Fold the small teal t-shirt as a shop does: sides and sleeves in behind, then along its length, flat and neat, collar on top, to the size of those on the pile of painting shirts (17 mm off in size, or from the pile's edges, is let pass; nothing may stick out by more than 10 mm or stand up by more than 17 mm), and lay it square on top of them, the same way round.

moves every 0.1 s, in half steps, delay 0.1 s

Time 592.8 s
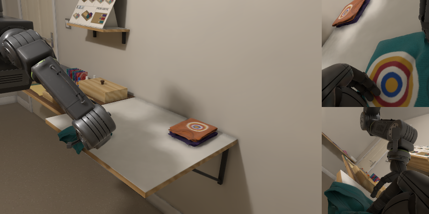C521 R421643514470577557464436568001t512529606i515543605m503542607r489539602l476540592e462583417 L417642546491600499402491481037t512485604i518435606m503434605r489436602l477435592e334584582

L478456496499502487500m500502500
L471462493498502482500
L463468490497502480500
L455474489497502475500
L449480487495504473500e418486497
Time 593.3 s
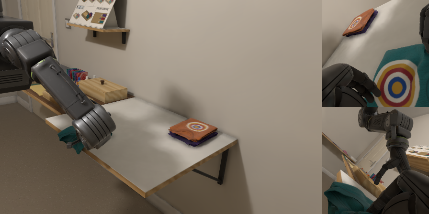C521 R421643514470577557464436568001t512529606i515543605m503542607r489539602l476540592e462583417 L412634545502600498402501482036t512485604i518437605m503437605r489436602l477434592e327582583

L444486483495504468500e409486491
L441492482496504466500
L438498479496502464500
L436502476498502465500
L436504472501500464500
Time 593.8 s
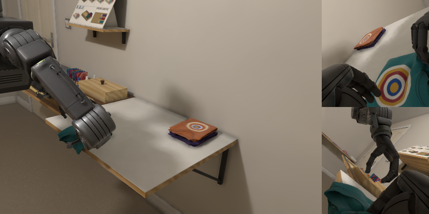C521 R421643514470577557464436568001t512529606i515543605m503542607r489539602l476540592e462583417 L402632542523597495404522483036t512485604i518437605m503437605r489436602l477434592e309580581

L437508470503500465500
L440510467504498467500
L442512465508498469500
L447516465509496471500
L449518466511496472500
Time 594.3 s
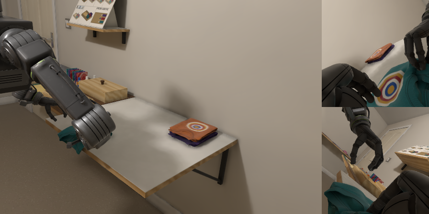C521 R420643514470577557464436568001t512529606i515543605m503542607r489539602l476540592e462583417 L392633537544590498411543483036t512485604i518437605m503437605r489436602l477434592e292579572

L453520465511494472500e464510459
L457522467511494472500
L463522467511494472500
L469524469510496474500
L475526471510496474500
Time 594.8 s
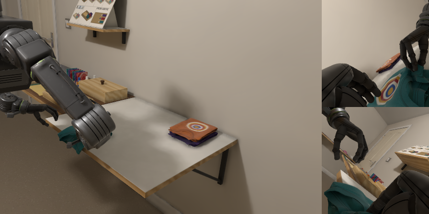C521 R420643514470577557464436568001t512529606i515543605m503542607r489539602l476540592e462583417 L384637531560580506422560483036t512485604i518437605m503437605r489436602l477434592e285581564

L478528474510496474500
L481528478510496474500
L484528481509496476500
L486528482508496478500
L489526485508496479500
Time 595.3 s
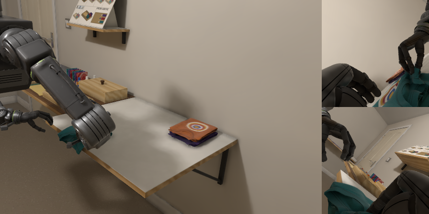C521 R420643514470577557464436568001t512529606i515543605m503542607r489539602l476540592e462583417 L380642527572568513434574486036t512485604i518437605m503437605r489436602l477434592e285587559

L490524486507498481500
L492522488506498483500
L495516492
hold
hold
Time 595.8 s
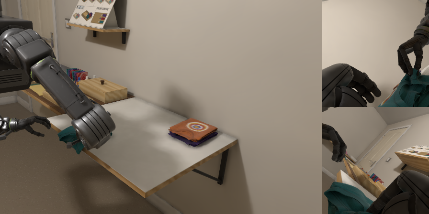C521 R420643514470577557464436568001t512529606i515543605m503542607r489539602l476540592e462583417 L379646525579558517443581488036t512485604i518437605m503437605r489436602l477434592e288592554

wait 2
L500502500501498498500t500497500i500503500m500503500r500503500l500502500
L504506501501496496500t500496500m500501500r500505500l500505500
L506508500504496495500t501482496i500509498m500504499
L508510501504494495500t500497500i500502500m500503500
L510512502504494495500t501490498i500507499m500504500
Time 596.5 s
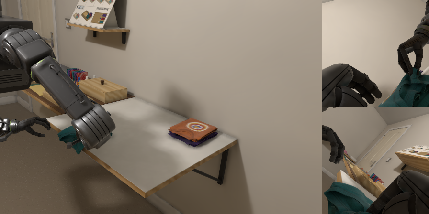C521 R420643514470577557464436568001t512529606i515543605m503542607r489539602l476540592e462583417 L380647525580557518444582488026t513478604i518441605m503439605r490440602l477439592e288594553

L511514504502492494500t500506502i500498501m500501501
L513514505503492493500
L513514505503492493500
L516514504502492494500t500503500
L518512504502492494500
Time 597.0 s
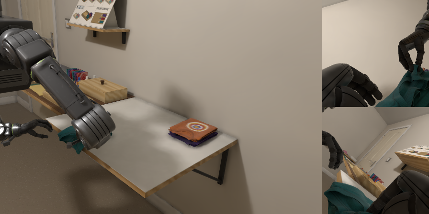C521 R420643514470577557464436568001t512529606i515543605m503542607r489539602l476540592e462583417 L382649526582553523449585487024t513479605i518442605m503441606r490441602l477439592e291597550

L521510506501492496500
L522508508501492496500
L524508509
L526506510502494501500
L526502510
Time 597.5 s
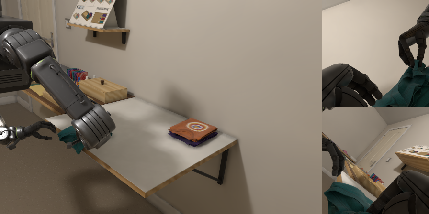C521 R421643514470577557464436568001t512529606i515543605m503542607r489539602l476540592e462583417 L386651527582550528452586485026t513480604i518442605m503441606r490441602l477439592e295601548

L525500512499496502500
L525498514500496500500
L523498513
L522496510
L520496510
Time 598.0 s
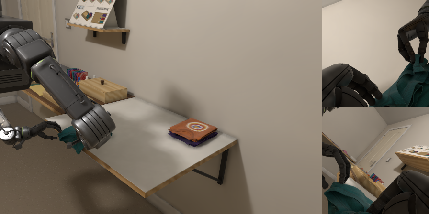C521 R421643514470577557464436568001t512529606i515543605m503542607r489539602l476540592e462583417 L391651530581551531452586484026t513480604i518442605m503441606r490441602l477439592e297602547

L516494508
L514496509
hold
hold
hold
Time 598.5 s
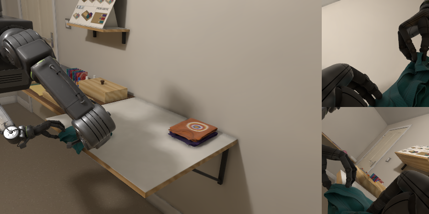C521 R421643514470577557464436568001t512529606i515543605m503542607r489539602l476540592e462583417 L395651532581550531452586484026t513480604i518442605m503441606r490441602l477439592e299603548

hold
hold
L500498500t500495500i500506500m500506500r500506500l500505500
L502496501
L504494501t500495500i500506500m500506500r500506500l500505500
L503494503t500496500i500506500m500506500r500506500l500505500
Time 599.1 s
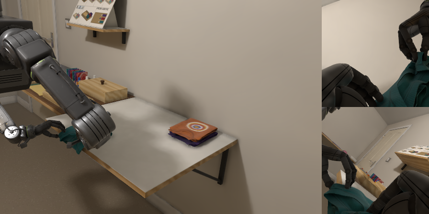C521 R421643514470577557464436568001t512529606i515543605m503542607r489539602l476540592e462583417 L395651532581551531452586484017t513476604i518447606m503446606r490446602l477444592e299603548

L503494503t500496500i500506500m500506500r500506500l500505500
Lt500496500i500506499m500506499r500506500l500505500
L502496501t500496500i500507499m500507499r500506500l500505500
Lt500495500m500506500r500506500l500505500
Lt500495500i500504500m500505500r500506499l500506500
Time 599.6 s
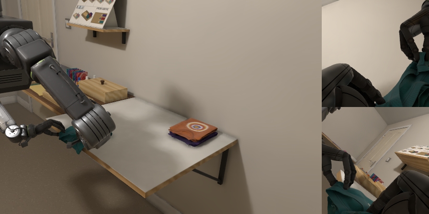C521 R421643514470577557464436568001t512529606i515543605m503542607r489539602l476540592e462583417 L396650533581551531452586484002t513471605i518456605m503455606r489455603l476451592e299603548

Lt500494500i500504500m500506500r500506499l500506500
Lt500493500i500505499l501506500
Lt500492499i500506498
Lt500486496i499507498m501506497
Lt501477491i498511495m502508495
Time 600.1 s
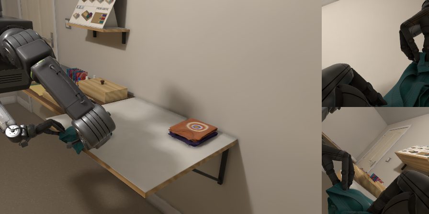C521 R421643514470577557464436568001t512529606i515543605m503542607r489539602l476540592e462583417 L396650532581550531452586484000t513470606i518458605m502458607r489462602l477460592e299603548

Lt502472488i497514494m502510495
Lm502510495
hold
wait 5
R503494503499500504500 L505492504499500504500
R510490508495500507500 L509484510495502507500
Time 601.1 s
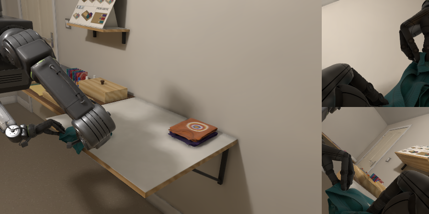C521 R421643514470577557464436568001t512529606i515543605m503542607r489539602l476540592e462583417 L396650533581551531452586484000t515470606i521459605m507458608r489462602l477460592e299603548

R517484513494500511500 L516476515494502511500
R520480514491500512500 L519472518493502512500
R523478517491502514500 L522468521492502514500
R525476518490502515500 L524466522492502514500
R527474519489502517500 L526462523490502515500
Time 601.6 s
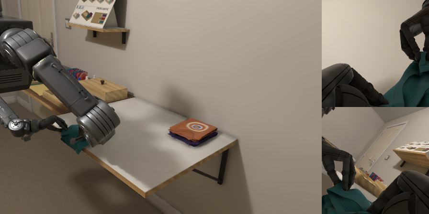C521 R423641517465577553468437570001t512529606i515543605m503542607r489539602l476540592e466580420 L399646535577557528446582482000t515470606i521459605m507458608r489462602l477460592e298601551

R529472519489500517500 L527460525490502515500
R528470521487500518500 L529458526489504517500
R530470522486500520500 L528456528490504520500
R531468525484502520500 L530452528490504520500
R533466525484502520500 L532450527488502521500
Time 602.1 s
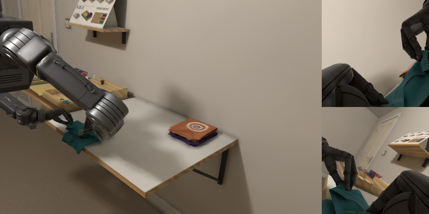C521 R429636520456576547476439576001t512529606i515543605m503542607r489539602l476540592e471575425 L405639540570567523437574477000t515470606i521459605m507458608r489462602l477460592e296597555

R533464525484502520500 L532450527487502523500
R533462525485502522500 L534448528487502523500
R535460526485502522500 L534450530486502525500
R534460528483502522500 L534450530486502525500
R536460529484502520500 L536452530486502527500
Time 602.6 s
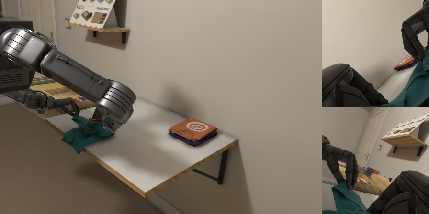C521 R435629525446574540485445582001t512529606i515542605m503542607r489539602l476540592e476568431 L411630546559579516426561472000t515470606i521459605m507458608r489462602l477460592e300595563

R534460530484502520500 L536452530486502527500
R536460530484502520500 L536452530486502527500
R536460530484502520500 L536454530486502527500
R536462530484502520500 L536454530486500527500
R536462530484504520500 L537458531486500527500
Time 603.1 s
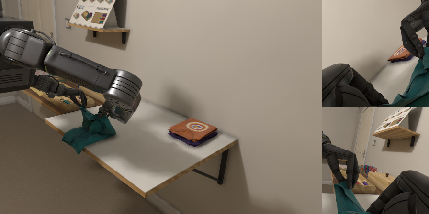C521 R442621531436570533493453588001t512529606i515542605m503542607r489539602l476540592e480561437 L418621552545589508417545468000t514470606i521459605m507458608r489462602l477460592e310589573

R537464531487504518500 L537460533486500527500t501471488e570460548
R537466533487504518500 L539462534486500525500
R537470533487504517500 L539464534488498525500
R535472532487504517500 L538466536489498524500
R533474532488504515500 L537468533488498521500
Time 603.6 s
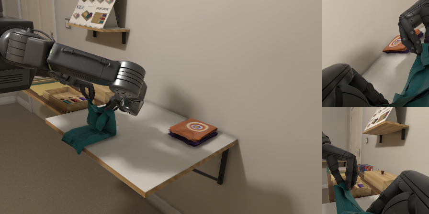C521 R449615537428564528501461592001t511529606i515542605m504542607r489539602l476540592e482555444 L425614559528596499411526464000t514470606i521460605m507458608r489462602l477460592e322583582

R534476530488504515500 L537470533488498519500
R532478529491504514500 L535472532489498517500
R532478529491504514500 L533474532491498518500
R528480528491504512500 L532476529492496516500
R527482525492504510500 L528478528492496514500
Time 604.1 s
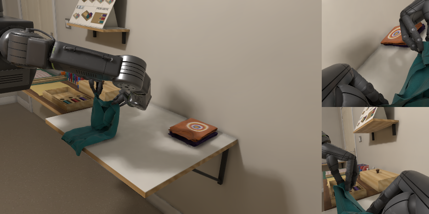C521 R456610543422558525507469595001t511529606i515542605m504542607r489539602l476540592e482552450 L432609565515599492408511461000t514470606i521460605m507458608r489462602l477460592e333577586

R524484522492504510500 L525482524493498512500
R521486519495504509500 L522484521493498512500
R512490513 L516488515
hold
hold
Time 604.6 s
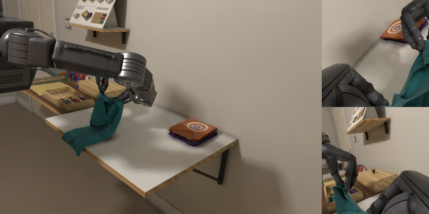C521 R460607548419554524511474596001t511529606i515542605m504542607r489539602l476540592e482551455 L437606570506599487409501459000t514470606i521460605m507458608r489462602l477460592e340574587

hold
hold
hold
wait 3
B506500500
B517500500
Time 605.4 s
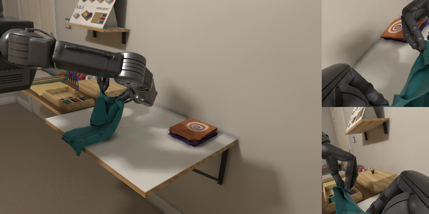C521 R461607548419553524511474596001t511529606i515542605m504542607r489539602l476540592e482551455 L437606570506599487409500459000t514470606i521460605m507458608r489462602l477460592e341573587

B530500499
R506504507497500501500 B539499499
B544499499
B544499500
B538500499
